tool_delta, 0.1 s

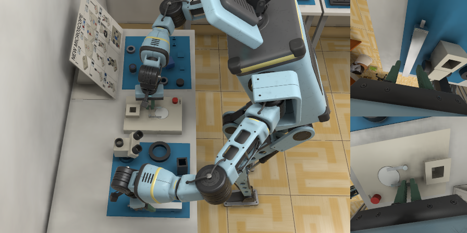R -96 1525 1051, -2 100 0, -100 -2 -5, 11. L -73 1519 619, 42 91 -1, 2 0 100, 42. Base. Camera 1585, 1 84 55, 100 -1 0

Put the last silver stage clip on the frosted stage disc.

R499502502500499500490 L500500500 B500500500
